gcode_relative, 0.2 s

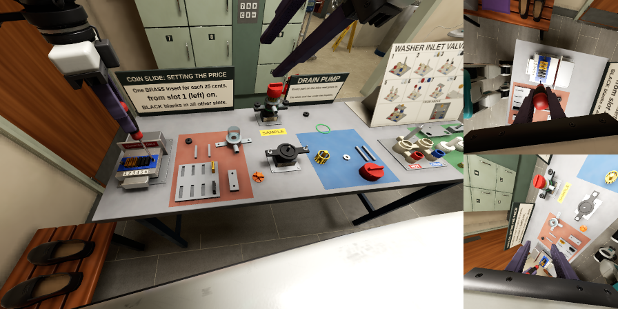R 428 -160 350, 50 32 -80, -81 -16 -57, 54. L 481 162 210, 0 1 -100, 97 23 0, 29. Base. Head -13 52. Camera 143 -17 452, 61 -14 -78, -22 -98 0

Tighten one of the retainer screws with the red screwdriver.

T2 G91 G1 X0.5 Y-0.4 Z-0.8 A0.2 B0.0 C-12.3 S0.0
